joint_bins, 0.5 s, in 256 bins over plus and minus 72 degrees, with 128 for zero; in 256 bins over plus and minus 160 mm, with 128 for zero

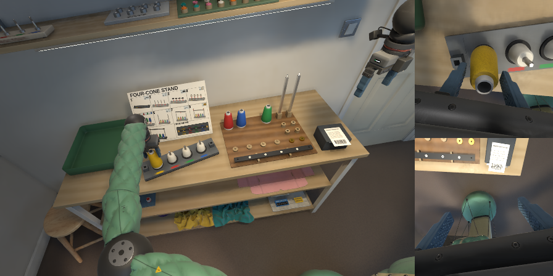R joints 148 49 -119 118 -51 90 -120, 580 -210 424, 0 0 -100, 0 -100 0, 110. L joints 102 51 -108 67 100 -85 -8, 932 554 112, 0 0 -100, -38 -92 0, 57. Torso joints 573. Base. Camera 271 464 855, 64 -19 -75, -39 -91 -11

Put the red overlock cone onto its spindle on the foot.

128 128 128 128 128 128 128 255 134 126 128 127 130 122 129 133 128 128 128 128
